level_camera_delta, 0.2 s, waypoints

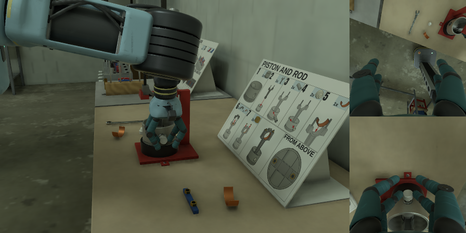R -27 341 779, -2 100 10, -97 0 -23, 31, tips 19 -24 131, 19 24 131, -19 18 131, -19 -18 131. L -335 -5 1077, 0 100 0, 54 0 -84, 112, tips 19 66 131, 19 -66 131, -19 -66 131, -19 66 131. Base. Camera 416, 0 33 95, 100 0 0

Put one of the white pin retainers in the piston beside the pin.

R498501507500500500499t500500500i500499500m500495499r500505499 L500500500 B500500500
